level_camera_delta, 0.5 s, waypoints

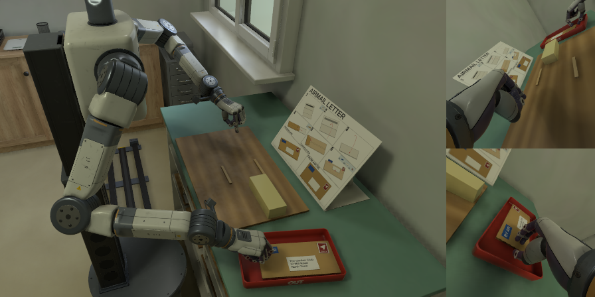R 113 817 582, 28 96 2, 96 -28 7, 18, tips 15 29 125, 24 62 125, 7 62 125, -10 40 66, -21 39 60. L 71 754 1149, 32 90 -28, -68 43 60, 0, tips 22 -44 80, 17 -47 124, 6 -44 75, -10 -41 66, -22 -39 59. Base. Camera 854, 1 60 80, 100 -2 0

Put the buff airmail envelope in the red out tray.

R479430498501500483498t500502500i501500500m500500500r501500500l500500500 L500500500t500500500i500499501m501500500r500500500l500500500 B500500500
